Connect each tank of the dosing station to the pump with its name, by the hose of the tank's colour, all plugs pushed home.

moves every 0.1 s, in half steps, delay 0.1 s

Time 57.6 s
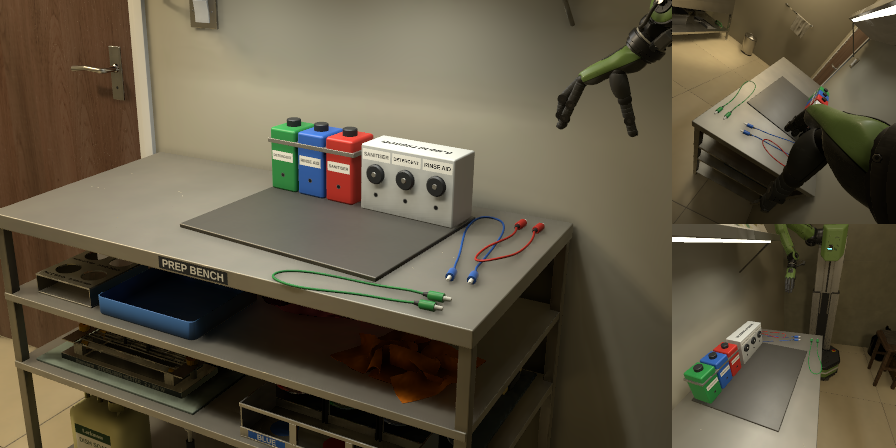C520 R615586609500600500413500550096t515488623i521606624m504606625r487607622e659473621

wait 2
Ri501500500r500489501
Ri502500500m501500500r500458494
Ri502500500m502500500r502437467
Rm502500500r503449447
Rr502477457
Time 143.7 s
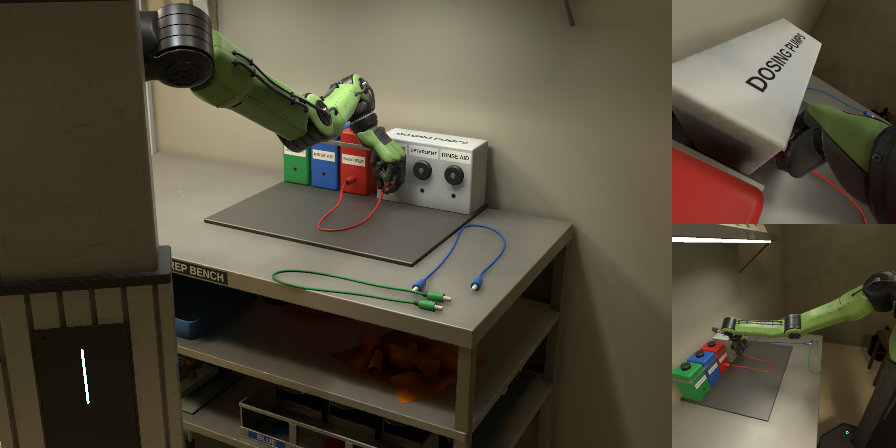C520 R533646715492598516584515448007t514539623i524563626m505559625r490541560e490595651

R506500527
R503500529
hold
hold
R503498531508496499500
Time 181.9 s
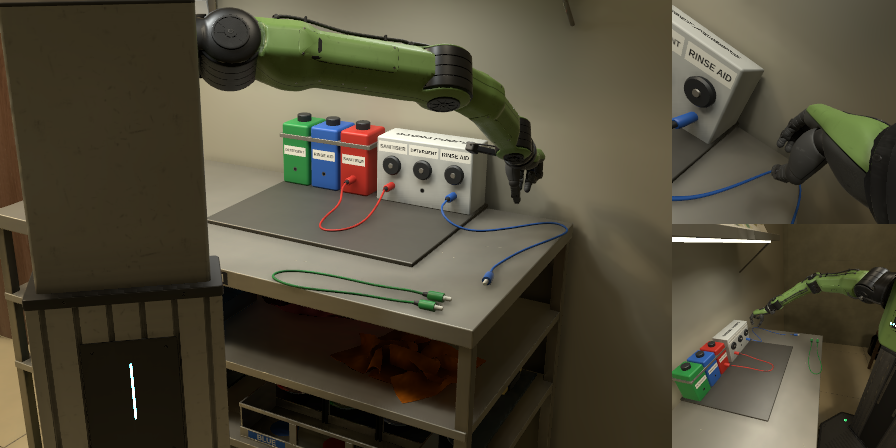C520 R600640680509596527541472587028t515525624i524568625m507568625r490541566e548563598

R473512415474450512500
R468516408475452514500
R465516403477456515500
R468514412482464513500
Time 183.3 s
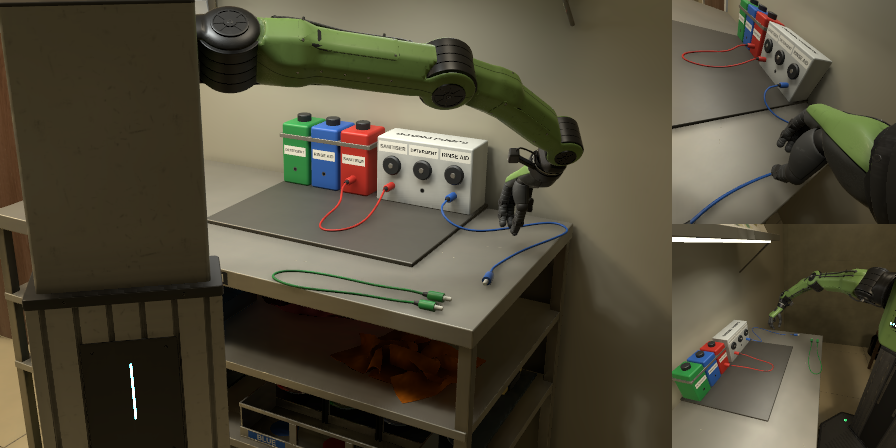C520 R590644647485599497487501599028t515525624i524568625m507568625r490541566e548562596

hold
hold
B499500502
B494500507
B487500514
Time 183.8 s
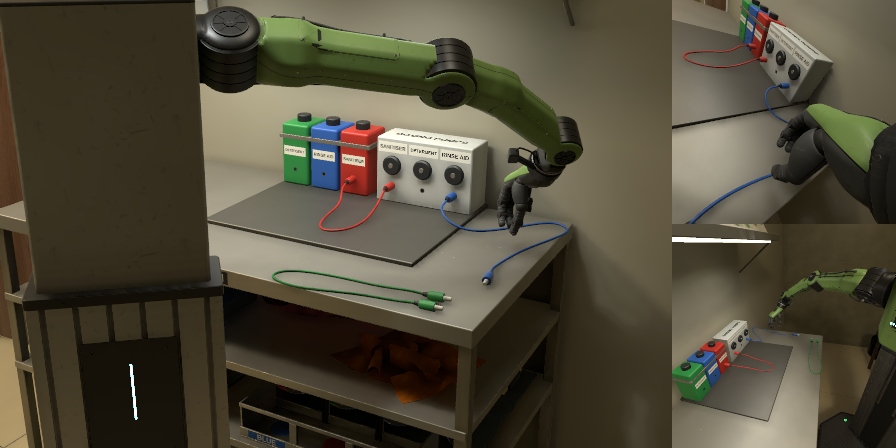C520 R589644647485599497486501599028t515525624i524568625m507568625r490541566e548562596

B479500522
B471499530
R498498500 B464499538
B457498545
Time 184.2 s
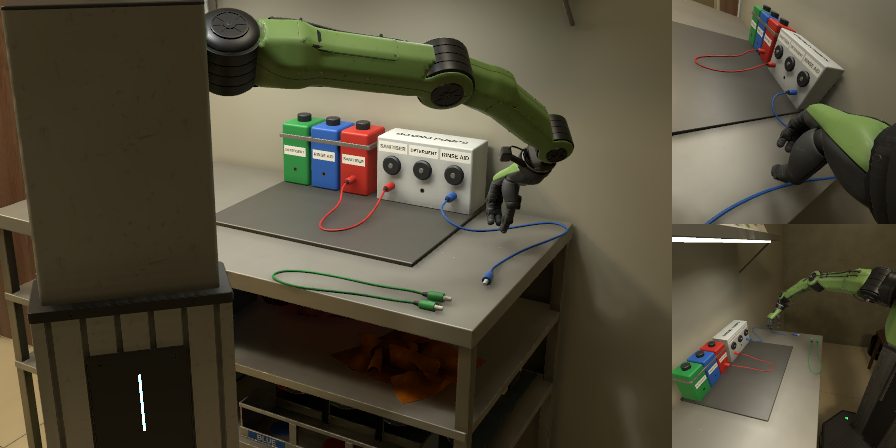C520 R584644651485599495478501598028t515525624i524568625m507568625r490541566e547562596

B451498551
B445497559
R500500498 B441497564
B436496571
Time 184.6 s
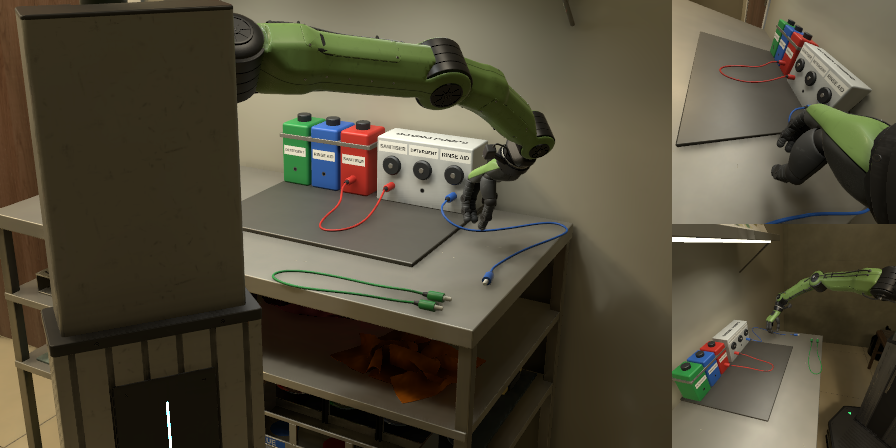C520 R572644654486599493463501593028t515525624i524568625m507568625r490541566e545561594

R500500502 B433496574
B430495578
B429495579
B427494581
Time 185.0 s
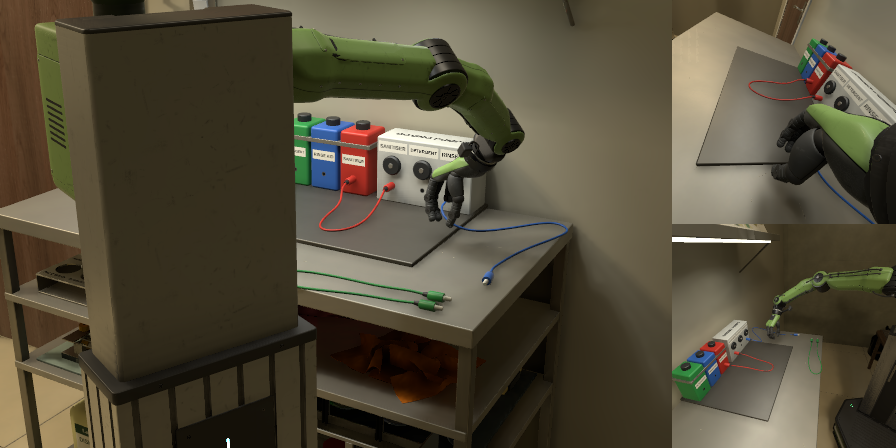C520 R555644656488599490443501582028t515525624i524568625m507568625r490541566e543561592

B427494580
B427494580
B429495576
B431495574
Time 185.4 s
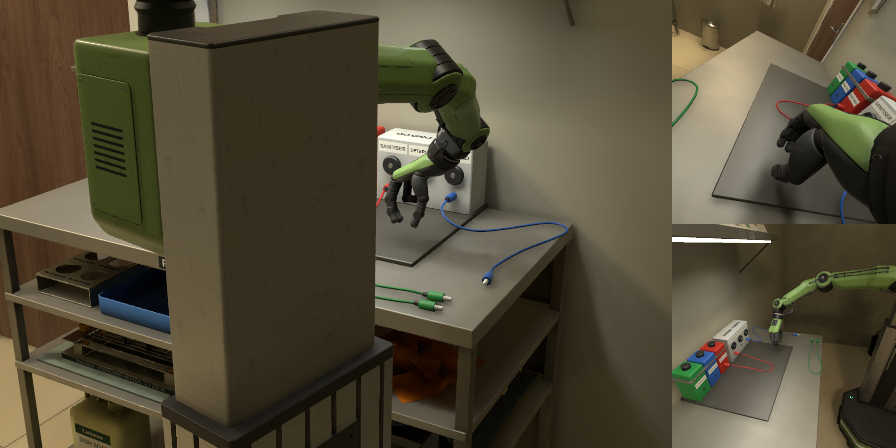C520 R537644655491599488425501566028t515525624i524568625m507568625r490541566e540561590

B435495571
B439495568
B444496561
B449496554
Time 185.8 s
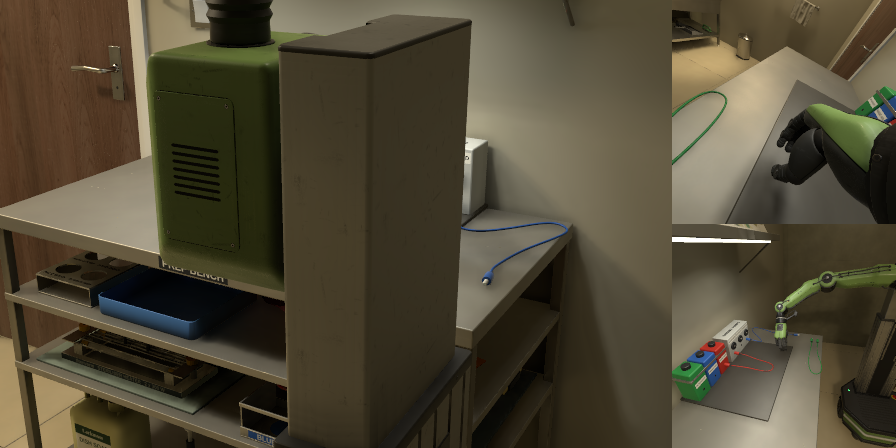C520 R524644650493599486414501551028t515525624i524568625m507568625r490541566e539561586

R502500500 B454497548
B461498540
B468498531
R500502500 B476499524
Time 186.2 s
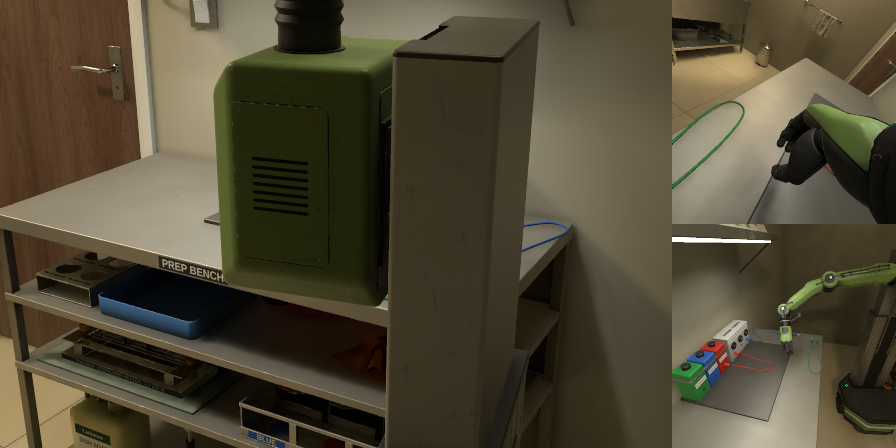C520 R513644645495599485407501536028t515525624i524568625m507568625r490541566e538561584

B484499514
R502500500 B492499507
B496499502
B496499499
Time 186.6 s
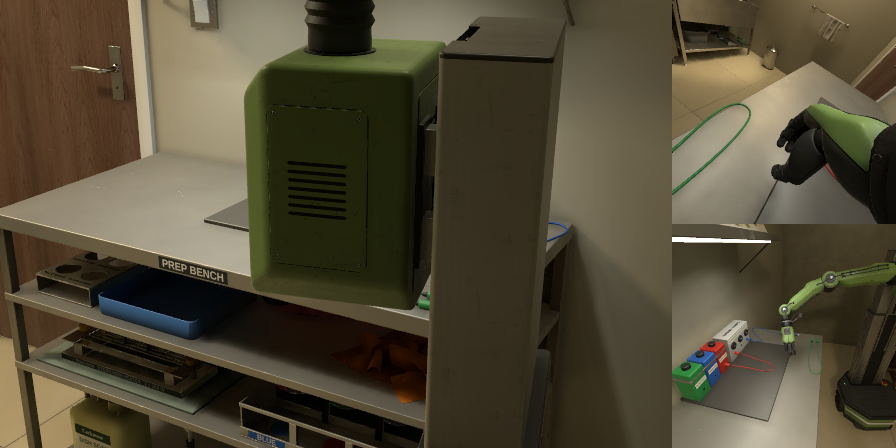C520 R512644643496599485405501532028t515525624i524568625m507568625r490541566e539562583

R498500500 B495499498
hold
B498499499
B498499500
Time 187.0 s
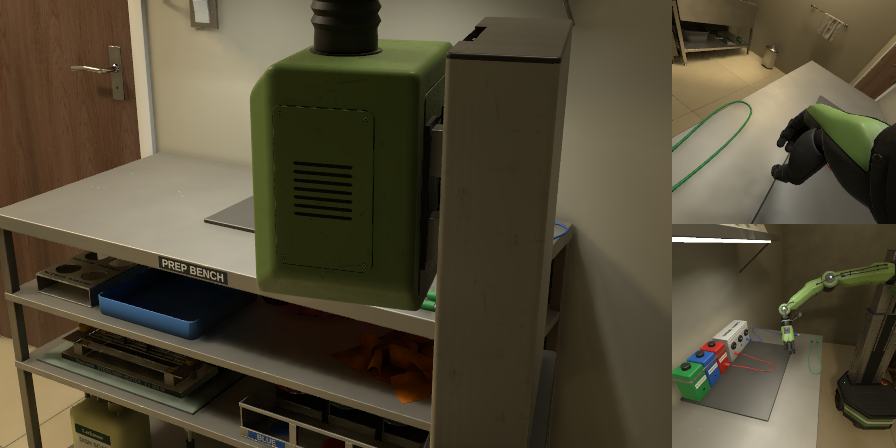C520 R515644642496599485406501533028t515525624i524568625m507568625r490541566e542562582

B497499501
B497499500
B496499498
B495499497
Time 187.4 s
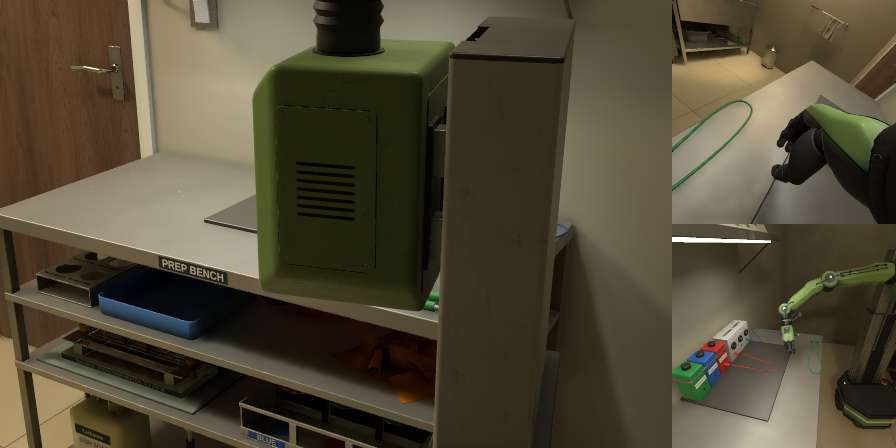C520 R516644642496599485406501533028t515525624i524568625m507568625r490541566e542562582

B493499496
B493499495
B492499494
B492499494
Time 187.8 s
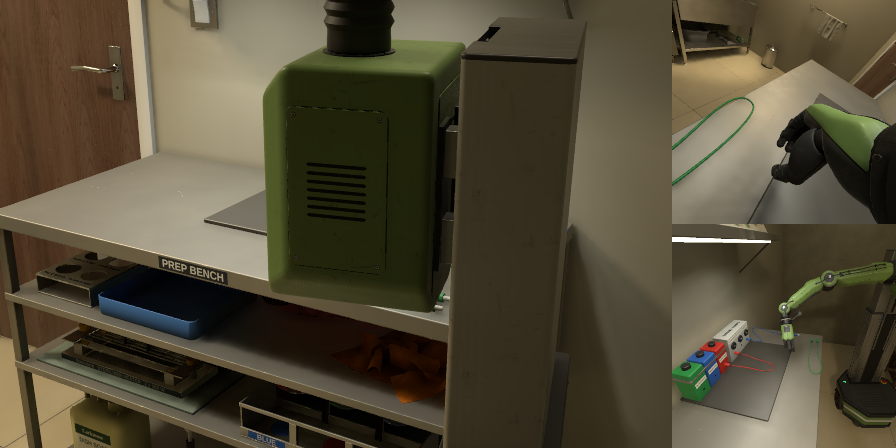C520 R520644641496599485406501534028t515525624i524568625m507568625r490541566e546562581

B491499494
B491499493
B490499493
B489499492
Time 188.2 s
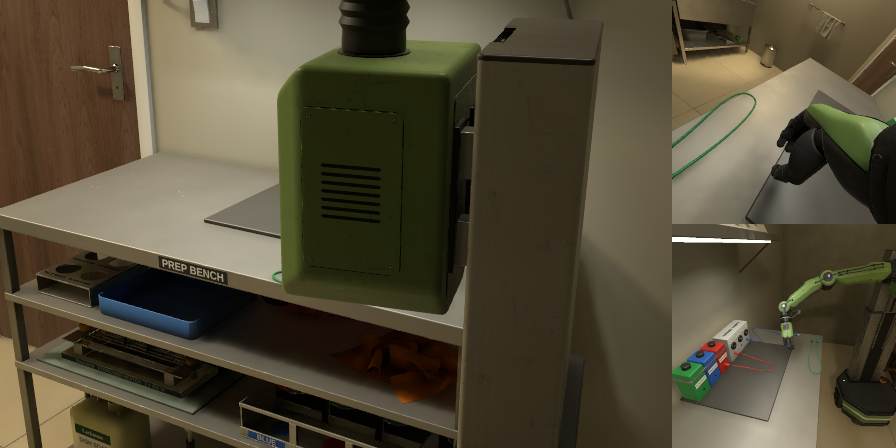C520 R525644640496599485406501535028t515525624i524568625m507568625r490541566e550562580

B489499492
B489499491
B489499491
B489499491
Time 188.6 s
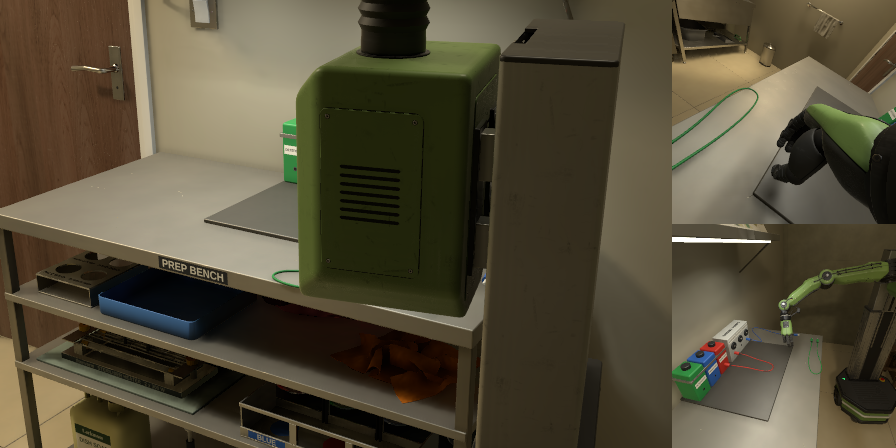C520 R532644639496599485407501536028t515525624i524568625m507568625r490541566e556562578

B489499491
B489499492
B489499491
B489499491
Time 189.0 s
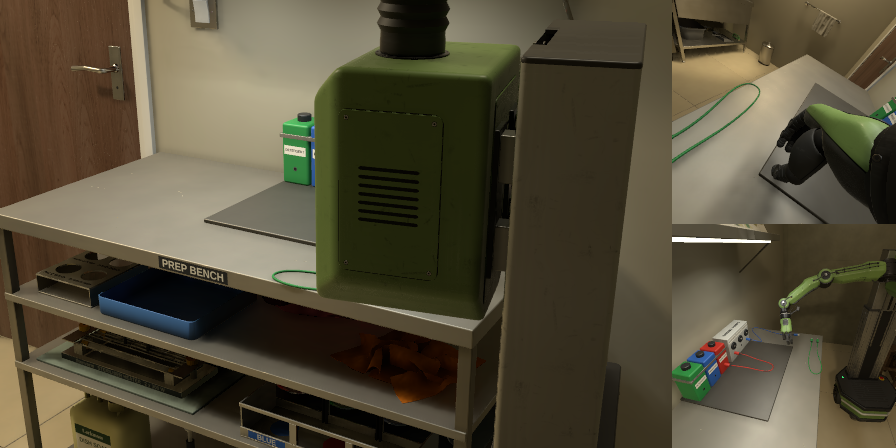C520 R539644637495599485407501537028t515525624i524568625m507568625r490541566e563562576

B489499491
B490499492
B491500492
B491500493
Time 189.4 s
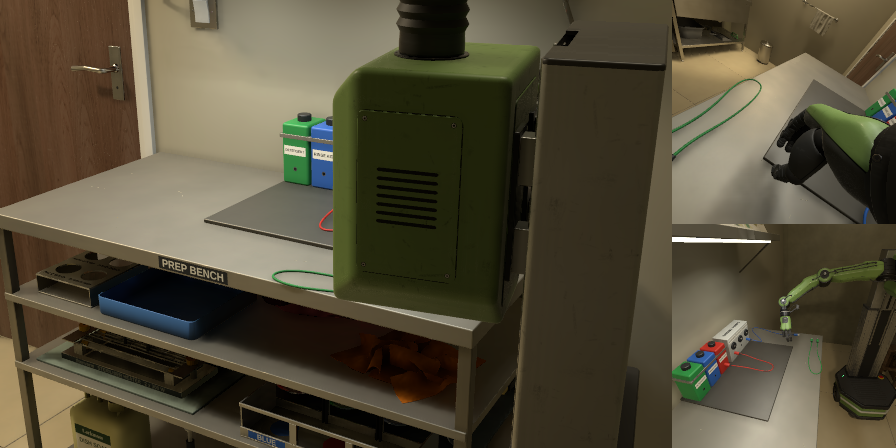C520 R546644635495599485408501539028t515525624i524568625m507568625r490541566e569562574

B492500495
B493500495
B493500496
B494500497
